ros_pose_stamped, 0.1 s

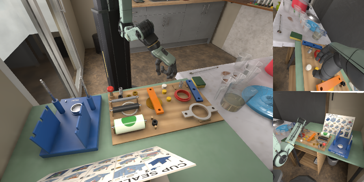R 478 -33 894, -1 -1 -100, 90 44 -1, 37, tips 20 28 148, 31 84 150, 9 84 150, -13 48 80. Camera 851 -519 1328, -57 44 -69, 62 79 -1
pose: {position: {x: 0.4777, y: -0.0329, z: 0.8937}, orientation: {x: -0.527, y: -0.850, z: 0.007, w: 0.001}}
gripper: {position: 0.0372}
thumb: {thumb_x: 0.0198, thumb_y: 0.0279, thumb_z: 0.1484}
index: {index_x: 0.0309, index_y: 0.0844, index_z: 0.1499}
middle: {middle_x: 0.0087, middle_y: 0.0839, middle_z: 0.1498}
ring: {ring_x: -0.0134, ring_y: 0.0480, ring_z: 0.0799}

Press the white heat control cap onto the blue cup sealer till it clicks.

pose: {position: {x: 0.4848, y: -0.0192, z: 0.8615}, orientation: {x: -0.521, y: -0.853, z: 0.000, w: 0.001}}
gripper: {position: 0.0369}
thumb: {thumb_x: 0.0197, thumb_y: 0.0281, thumb_z: 0.1484}
index: {index_x: 0.0309, index_y: 0.0837, index_z: 0.1499}
middle: {middle_x: 0.0087, middle_y: 0.0840, middle_z: 0.1498}
ring: {ring_x: -0.0135, ring_y: 0.0482, ring_z: 0.0793}
